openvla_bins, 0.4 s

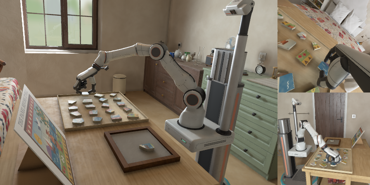R -377 12 1543, -9 95 28, -89 5 -45, 23, tips 24 36 155, 24 98 157, 9 62 95, -14 58 85, -30 58 76. Base. Camera 529, 7 -95 -30

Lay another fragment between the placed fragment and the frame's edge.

129 123 127 128 128 128 16 128 128 128 128 128 128 128 129 125 127 130 126 128 129 126 128 128 128
